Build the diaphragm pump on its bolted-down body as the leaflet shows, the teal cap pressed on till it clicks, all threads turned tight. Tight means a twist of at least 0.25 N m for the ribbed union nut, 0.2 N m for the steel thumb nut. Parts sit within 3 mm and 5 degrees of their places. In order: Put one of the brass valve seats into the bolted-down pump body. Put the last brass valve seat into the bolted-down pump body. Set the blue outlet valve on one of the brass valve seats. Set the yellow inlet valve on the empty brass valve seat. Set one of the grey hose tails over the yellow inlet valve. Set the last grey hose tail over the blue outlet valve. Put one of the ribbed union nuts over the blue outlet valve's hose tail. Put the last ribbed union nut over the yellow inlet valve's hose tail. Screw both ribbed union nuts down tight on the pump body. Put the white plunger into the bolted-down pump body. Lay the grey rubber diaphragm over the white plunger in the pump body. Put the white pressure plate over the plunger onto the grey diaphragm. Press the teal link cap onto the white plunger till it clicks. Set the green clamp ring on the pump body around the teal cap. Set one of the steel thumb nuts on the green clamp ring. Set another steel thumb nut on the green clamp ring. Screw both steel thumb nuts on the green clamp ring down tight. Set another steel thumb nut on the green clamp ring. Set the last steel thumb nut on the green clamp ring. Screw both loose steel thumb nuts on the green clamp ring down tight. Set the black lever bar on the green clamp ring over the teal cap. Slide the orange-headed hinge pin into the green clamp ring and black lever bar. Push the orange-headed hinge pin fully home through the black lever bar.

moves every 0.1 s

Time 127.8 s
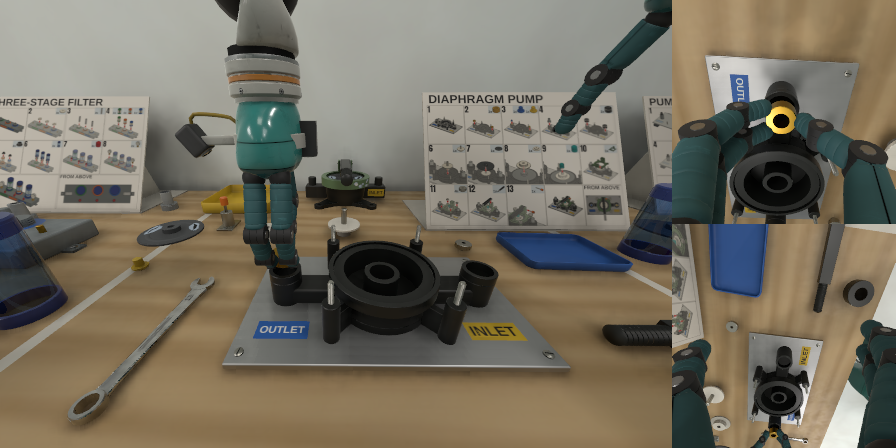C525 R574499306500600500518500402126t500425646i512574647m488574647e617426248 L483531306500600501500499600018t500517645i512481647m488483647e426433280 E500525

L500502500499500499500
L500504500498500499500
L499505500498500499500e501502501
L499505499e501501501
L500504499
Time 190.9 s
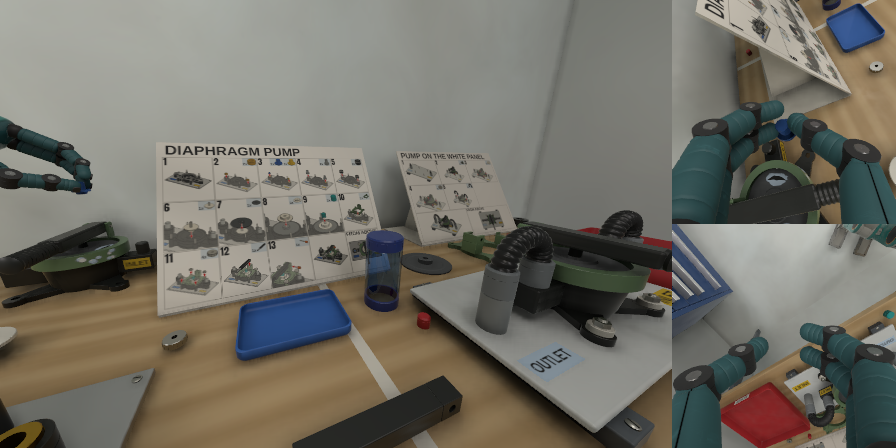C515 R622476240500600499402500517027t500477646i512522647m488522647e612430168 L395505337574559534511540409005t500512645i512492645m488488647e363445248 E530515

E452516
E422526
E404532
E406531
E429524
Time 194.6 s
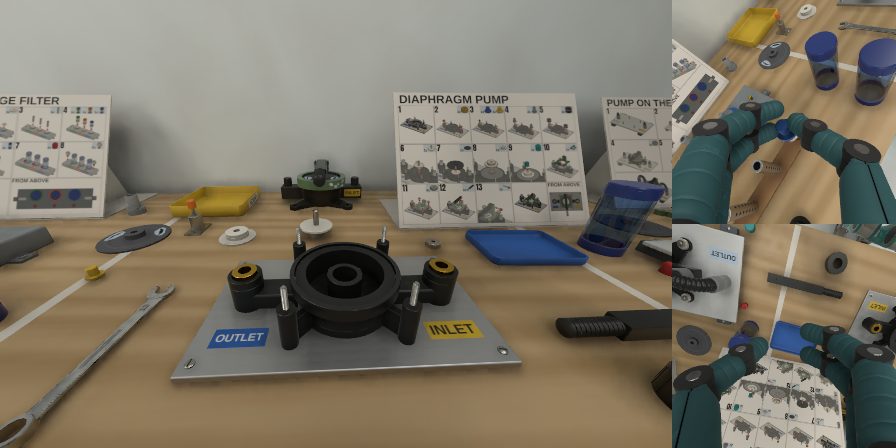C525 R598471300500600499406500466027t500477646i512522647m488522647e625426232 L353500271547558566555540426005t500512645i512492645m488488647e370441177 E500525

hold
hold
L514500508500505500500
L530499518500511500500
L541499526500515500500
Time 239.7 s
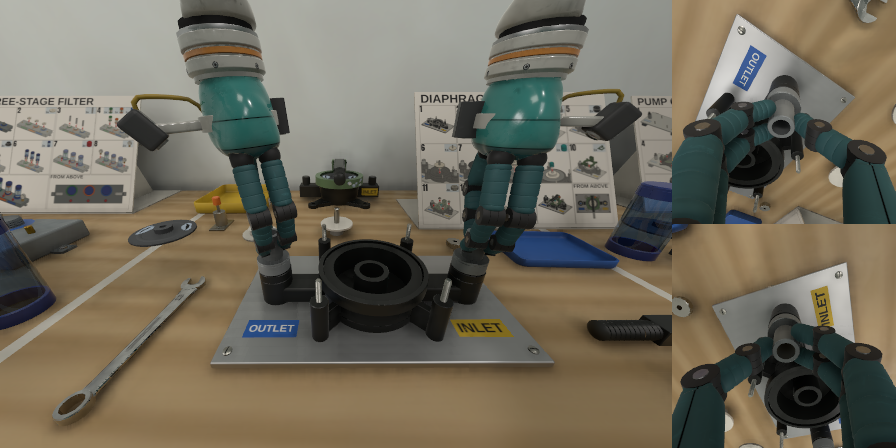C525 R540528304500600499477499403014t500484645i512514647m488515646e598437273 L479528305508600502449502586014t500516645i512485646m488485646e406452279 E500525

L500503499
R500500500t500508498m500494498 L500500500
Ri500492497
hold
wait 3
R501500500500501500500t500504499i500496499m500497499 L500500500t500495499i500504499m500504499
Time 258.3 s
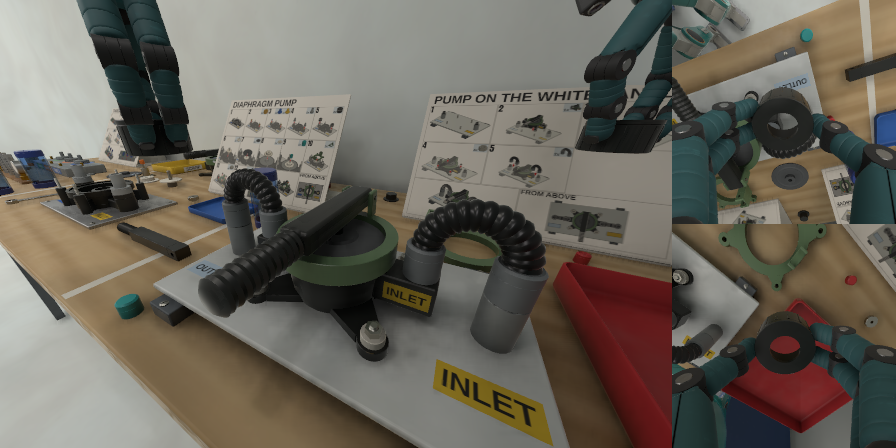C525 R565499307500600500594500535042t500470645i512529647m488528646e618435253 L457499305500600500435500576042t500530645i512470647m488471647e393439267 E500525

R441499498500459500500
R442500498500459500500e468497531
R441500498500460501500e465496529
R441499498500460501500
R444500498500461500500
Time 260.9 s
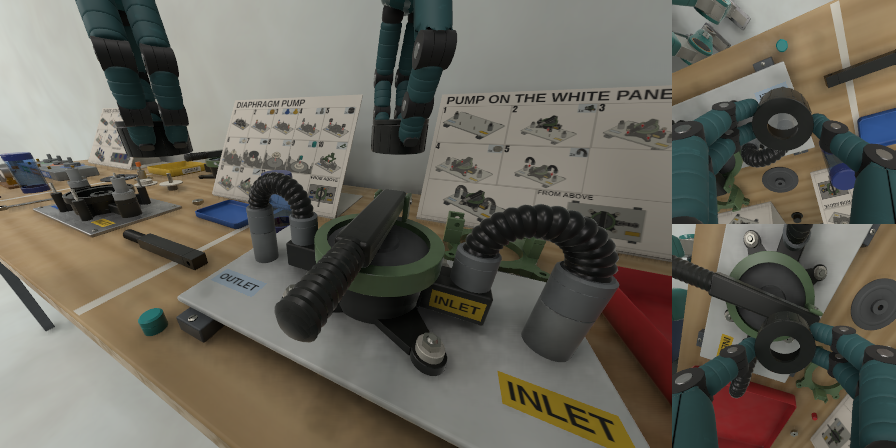C525 R515499305500600500499500600042t500470645i512529647m488528646e584436279 L457499304500600500435500576042t500530645i512470647m488471647e392439267 E500525

B506522492
B506524491
B506525491
B506526490
B506528490
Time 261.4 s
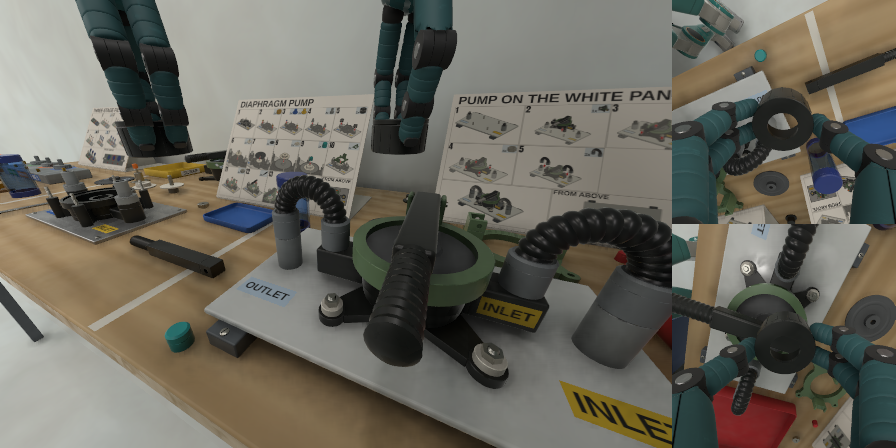C525 R515499305500600500499500600042t500470645i512529647m488528646e585436279 L457499304500600500435500576042t500530645i512470647m488471647e394439266 E500525

B507529490
B507530489
B507532488
B508533488
B508533488
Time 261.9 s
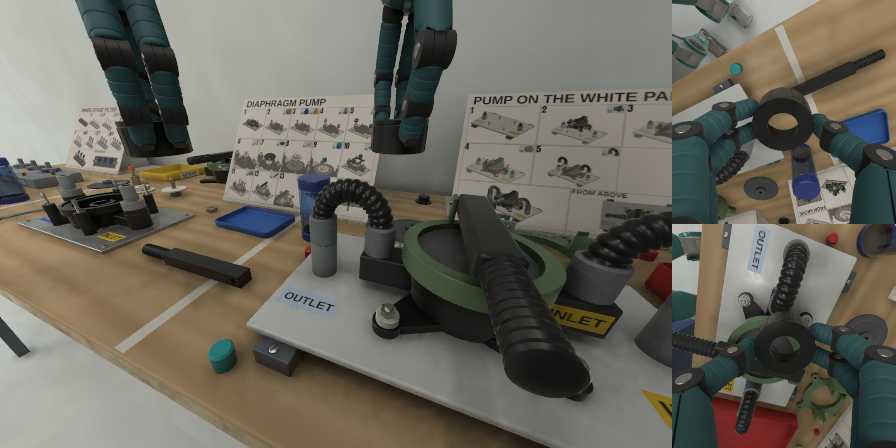C525 R515499305500600500499500600042t500470645i512529647m488528646e586436279 L457499304500600500435500576042t500530645i512470647m488471647e394439266 E500525

B508534488
B509535487
B509536487
B509537487
B509538486
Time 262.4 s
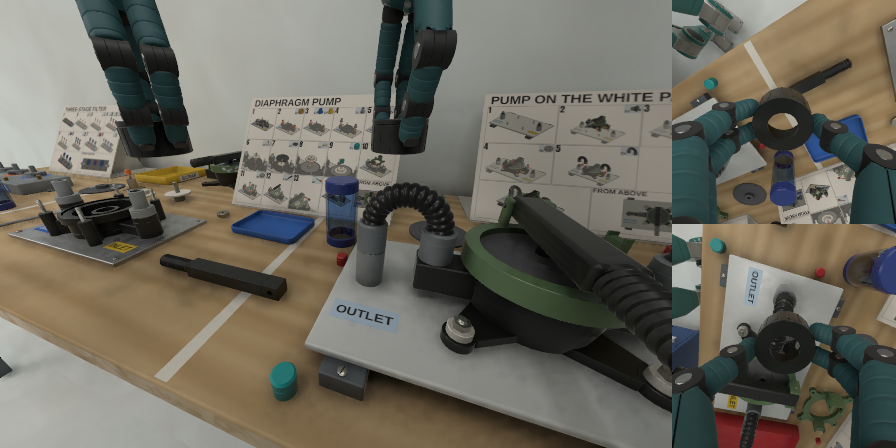C525 R515499305500600500499500600042t500470645i512529647m488528646e586436279 L457499304500600500435500576042t500530645i512470647m488471647e394439266 E500525

B509538486
B509539486
B509539486
B509539485
B510540485
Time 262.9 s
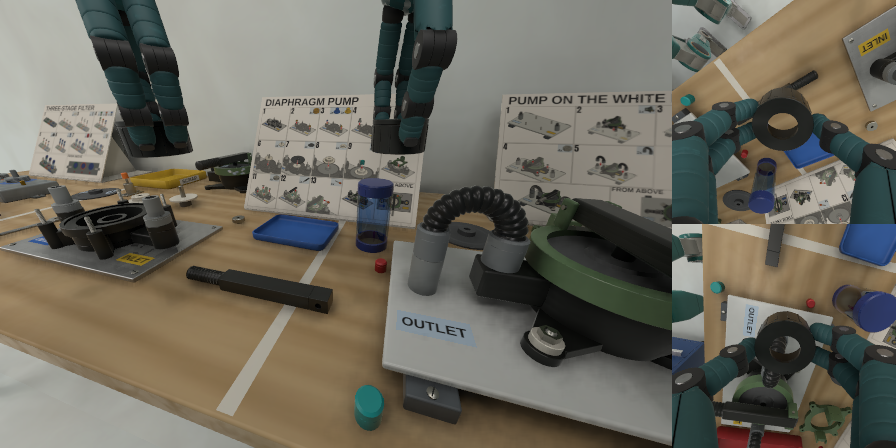C525 R515499305500600500499500600042t500470645i512529647m488528646e586436279 L457499304500600500435500576042t500530645i512470647m488471647e394439266 E500525

B510540485
B510540486
B509540486
B509540485
B510540485
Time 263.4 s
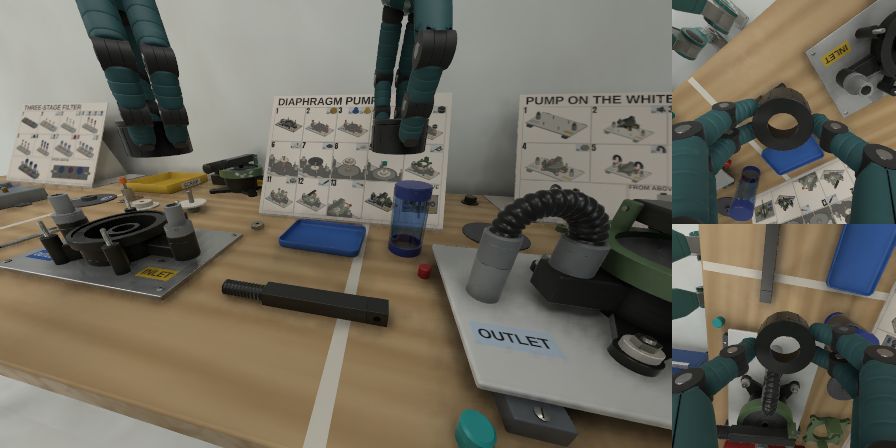C525 R515499305500600500499500600042t500470645i512529647m488528646e586436279 L457499304500600500435500576042t500530645i512470647m488471647e394439266 E500525

B510540486
B509540486
B509539486
B509539486
B509539486
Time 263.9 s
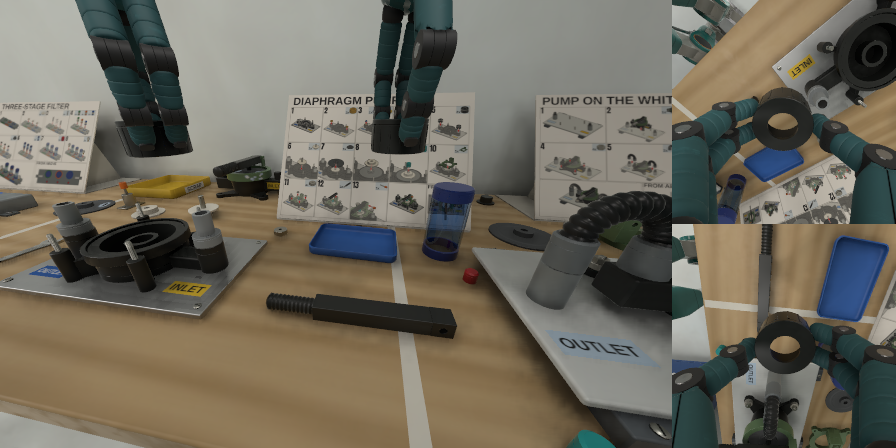C525 R515499305500600500499500600042t500470645i512529647m488528646e584436279 L457499304500600500435500576042t500530645i512470647m488471647e392439267 E500525

B510538486
B510537486
B509536487
B508536487
B508535487
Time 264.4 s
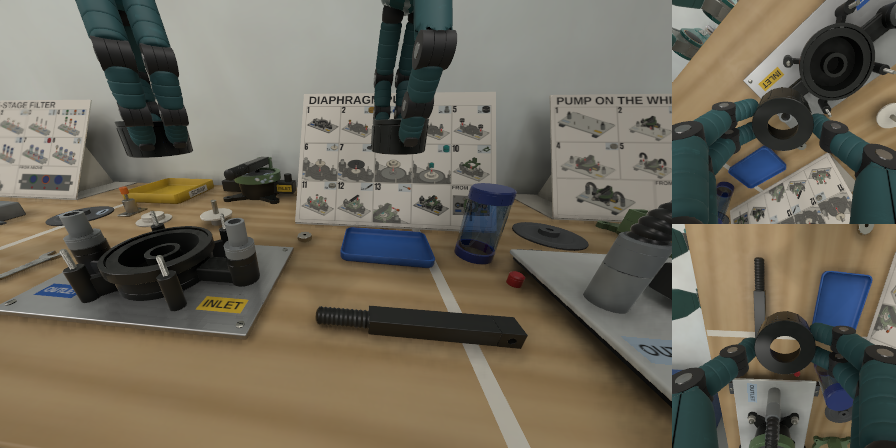C525 R515499305500600500499500600042t500470645i512529647m488528646e586436279 L457499304500600500435500576042t500530645i512470647m488471647e394439266 E500525

B508534487
B508533488
B507532489
B507531489
B507530489
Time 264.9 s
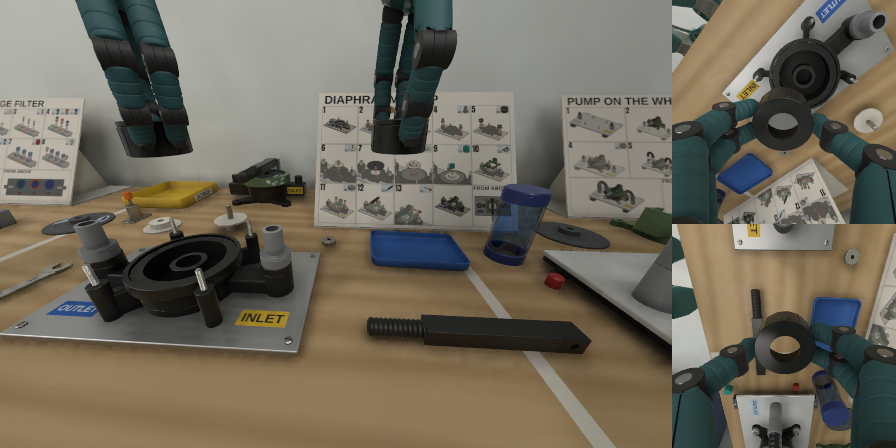C525 R515499305500600500499500600042t500470645i512529647m488528646e585436279 L457499304500600500435500576042t500530645i512470647m488471647e394439266 E500525

B507529489
B507527490
B506526491
B506525491
B505523491
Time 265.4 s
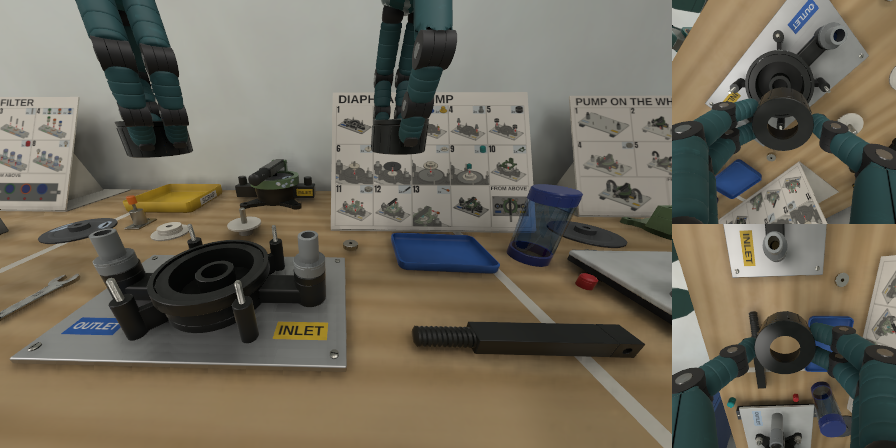C525 R515499305500600500499500600042t500470645i512529647m488528646e585436279 L457499304500600500435500576042t500530645i512470647m488471647e394439266 E500525

B505522492
B505520493
B505519493
B504517494
B503516494
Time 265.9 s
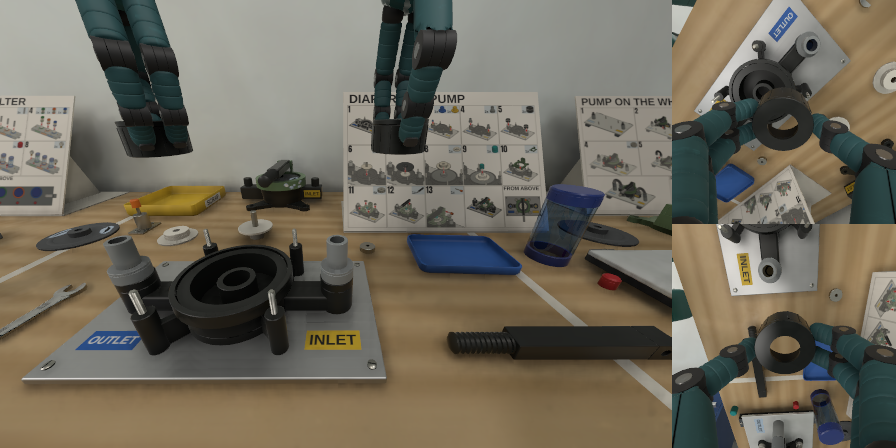C525 R515499305500600500499500600042t500470645i512529647m488528646e585436279 L457499304501600500435500576042t500530645i512470647m488471647e393439266 E500525

B503514495
B503512496
B503511496
B502509496
B501507497
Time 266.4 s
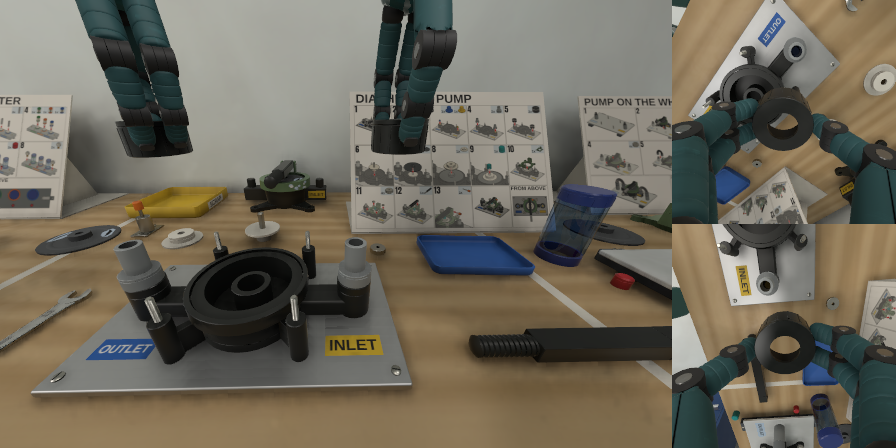C525 R515499305500600500499500600042t500470645i512529647m488528646e585436279 L457499304501600500435500576042t500530645i512470647m488471647e393439266 E500525

B501505498
B501504499
Ri500487497m500491499
hold
hold
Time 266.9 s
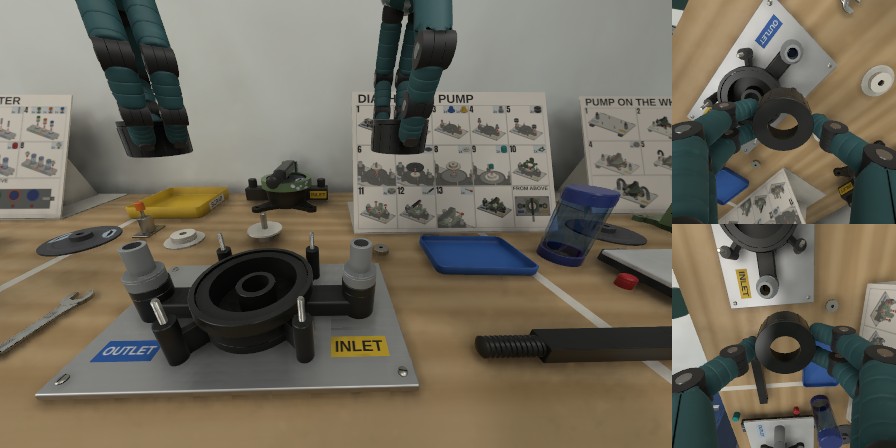C525 R515499305500600500499500600042t500470645i512529647m488529647e584436279 L457499304501600500435500576042t500530645i512470647m488471647e393439267 E500525

hold
R494513495 L493513496
R488527491500499500500 L485527492500499500500
R485535489500498500500 L480534490500498501500
R485535488500498501500 L480534490
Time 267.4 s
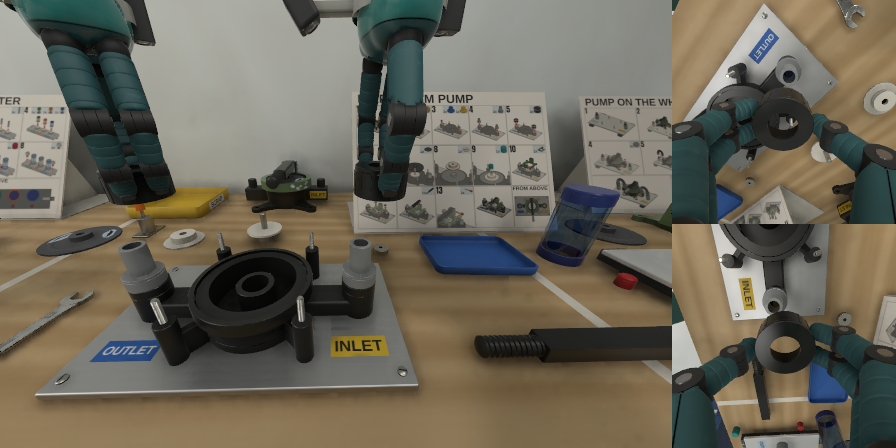C525 R510511301500600500498500600042t500470645i512529647m488529647e581440282 L451511301499600500434499575042t500530645i512470647m488471647e388443264 E500525

R488530489 L484529491
R491522492500499500500 L489521493500499500500
R495511496 L494510496
L498503499
R500500500
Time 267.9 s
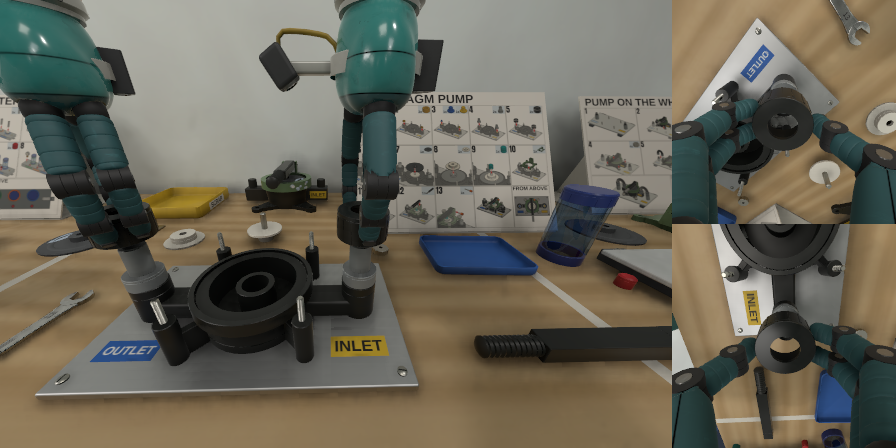C525 R507519298500600500496500600042t500470645i512529647m488529647e578445284 L446519299499600501433499574042t500530645i512470647m488471647e383447261 E500525

hold
L500500500
R500502500 L499502500
R500504501 L499505500
R500506501 L500506500
R500505501501500500500 L500505500499500500500
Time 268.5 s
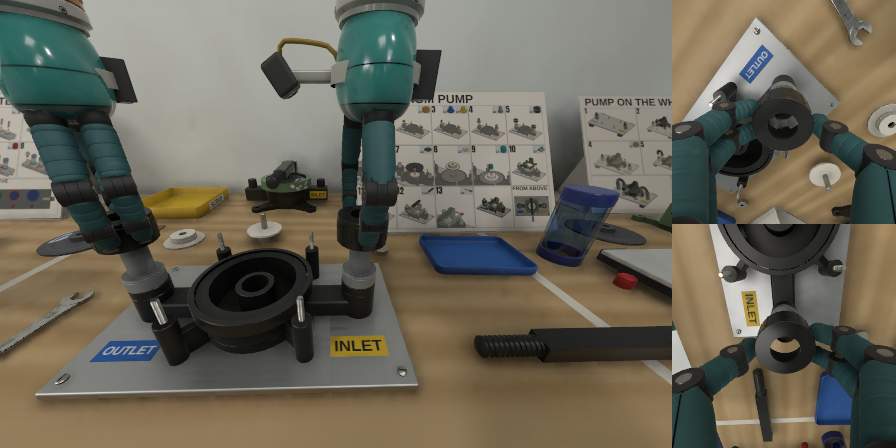C525 R507520299500600500496500600042t500470645i512529647m488529647e578446284 L446520299499600501433499574042t500530645i512470647m488471647e383448261 E500525

R500505500 L500505500
R500506499 L500506500
R500506500e498500501 L500506500
R500506500 L500505500
R500505500 L500505500
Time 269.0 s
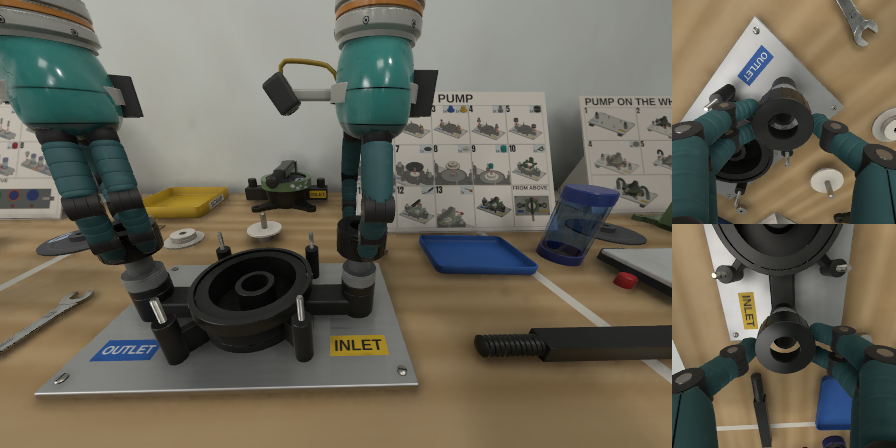C525 R507523299500600501496499600042t500470645i512529647m488529647e577446285 L446523299499600500433500574042t500530645i512470647m488471647e384449262 E500525

R500505500 L500505500
R500505500 L500506500
R500506500 L500506500
R500506500 L500505500
R500505500 L500505500e501499500
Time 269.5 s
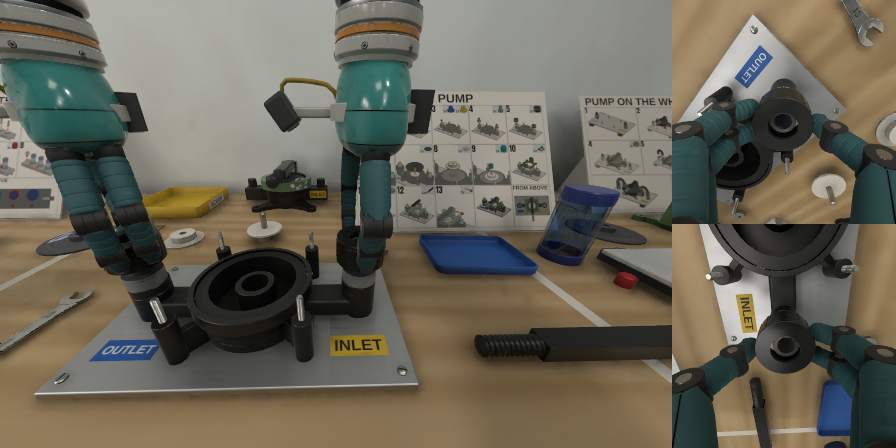C525 R507526299500600501496499600042t500470645i512529647m488529647e577448285 L446526299499600500433500574042t500530645i512470647m488471647e384450263 E500525

R500505500 L500506500
R500505501 L500505501
R500507500t500513497m500490497 L499506500
R500505500 L499505501
R500505500 L500505500
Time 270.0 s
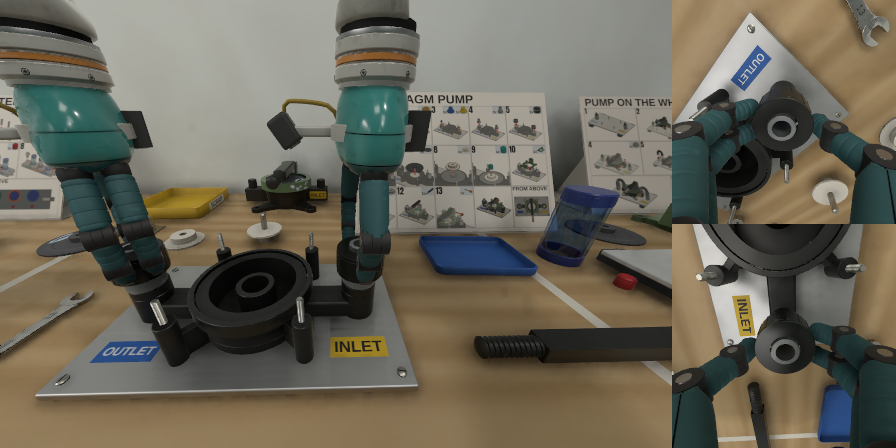C525 R507530299500600501496499600042t500470645i512529647m488528647e577450285 L446529299499600500433500574042t500530645i512470647m488471647e384452263 E500525

R500505500 L500505500
R500506500 L500506500
R500506500 L500506500
R500505500 L500505500
R500505500 L500505500
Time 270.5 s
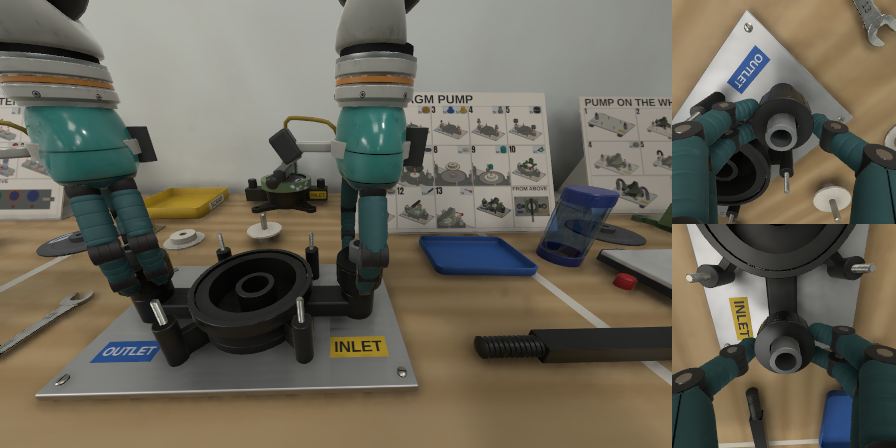C525 R507533299500600501496499600042t500470645i512529647m488528646e576452286 L446533299499600500433500574042t500530645i512470647m488471647e384453264 E500525

R500506500 L500505500
R500506500 L500506500
R500500500 L500500500
L499499500
hold
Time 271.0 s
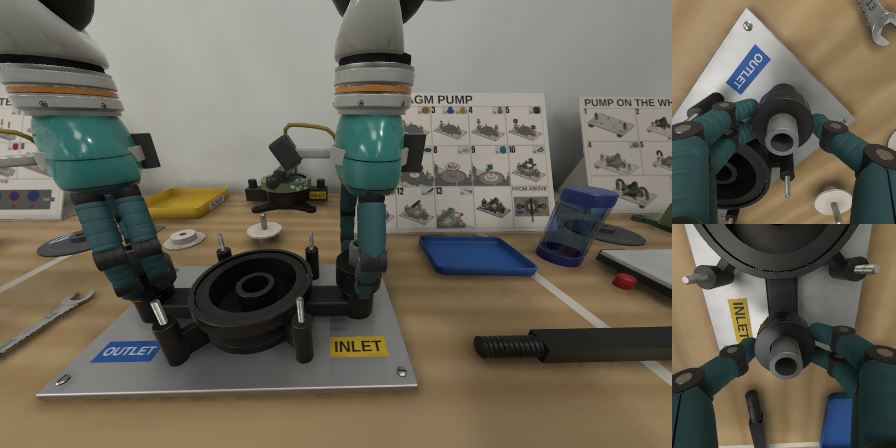C525 R507534299500600501496499600042t500470645i512529647m488528646e576453286 L446534299499600499433500574042t500530645i512470647m488471647e384454264 E500525

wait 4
R501500500 L499501500
L499504500
L499505500t500487497i500512497m500511497
R500500500 L500500500
L499499500
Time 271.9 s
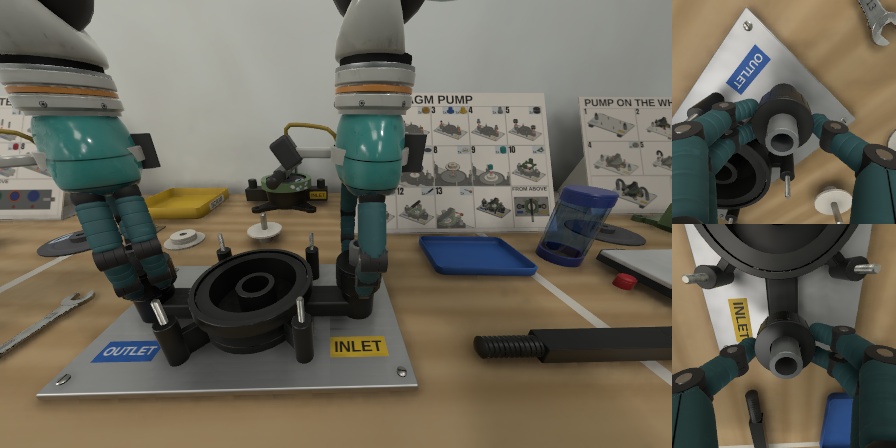C525 R507534299500600501496499600042t500470645i512529647m488528646e576453286 L446534299499600500433500574042t500530645i512471647m488471646e384454264 E500525

hold
hold
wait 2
R500500500500512500500t500512497i500489497m500492498 L499500500501512500500t500488498i500511498m500510498
R499499500499526501500t500510498i500491497m500493499 L499500500501526499500t500490498i500510498m500509498
R499499500499541501500t500508499i500492498m500494500 L499500500501539499500t500491498i500509498m500508498
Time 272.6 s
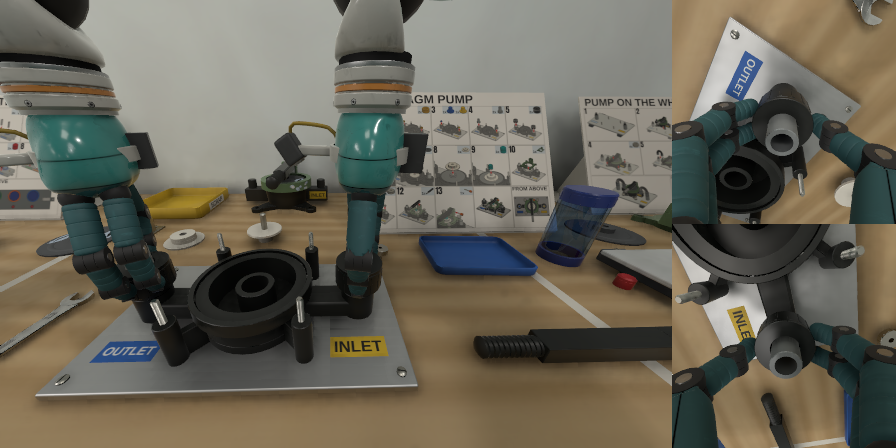C525 R507534299500600500515500599042t500470645i512529647m488529646e576453286 L446534299500600500448500585042t500530645i512470647m488471646e384454264 E500525

R499499500499552500500t500507499m500495499e497495500 L499500501500550500500t500493498i500508498m500507498
R499499500499557500500i500493498m500495499 L499500501500555500500t500494499i500507498m500506499
R499500501500558501500t500506499i500494499m500496499 L499500501501555500500m500506499e501498500
R499500501500558501500m500497499 L499500500501555500500
R499500501499558500500t500505499i500495499e496493499 L500500501501556500500t500493499m500507499
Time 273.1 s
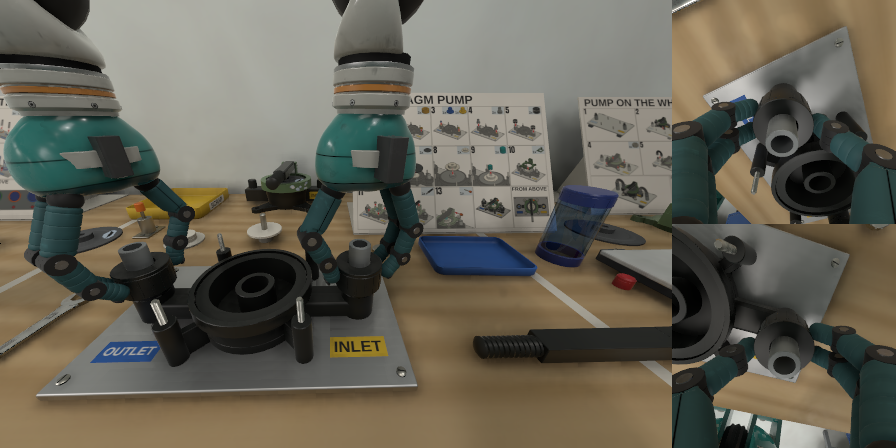C525 R506534299499600500593501536043t500469646i512529646m488529647e575451286 L446534299500600500543500590043t500531646i512470646m488471646e384455264 E500525

R499500501499558500500 L500500501501556500500
R500500501500558500500 L500500501501556500500
R500500501500557500500t500506499 L500500501501555500500
R500500501499558501500e497492499 L500500501501556500500t500494499i500506499m500505499e500499500
R501500501499559501500t500507499i500494499m500496500 L500500501501556500500
